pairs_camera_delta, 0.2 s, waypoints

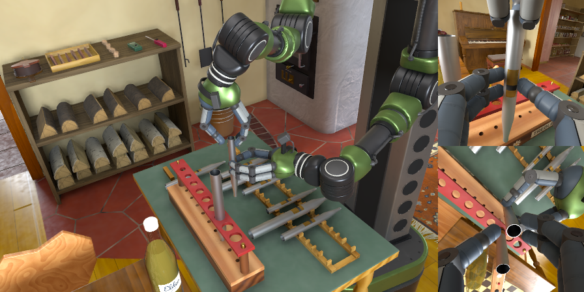R 23 -19 868, 20 82 54, 96 -7 -26, 23, tips 0 -21 145, 12 20 146, -12 20 147. L 40 43 910, -100 4 9, 5 -55 83, 12, tips 0 15 145, 12 -14 146, -12 -14 146. Base. Camera 767, -8 -82 -56

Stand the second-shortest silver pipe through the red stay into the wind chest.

R: position x=+1 y=+6 z=+5 rotation rx=-0.2 ry=-0.5 rz=-0.3 grip=-5 thumb thumb_x=+0 thumb_y=+4 thumb_z=+0 index index_x=+0 index_y=-4 index_z=+0 middle middle_x=+0 middle_y=-4 middle_z=+0 | L: position x=+1 y=+0 z=+0 rotation rx=+0.7 ry=+0.0 rz=-0.5 grip=-12 thumb thumb_x=+0 thumb_y=-15 thumb_z=-6 index index_x=+0 index_y=+13 index_z=-5 middle middle_x=+0 middle_y=+14 middle_z=-6 | base forward=+0 left=+1 turn_left=+0.0
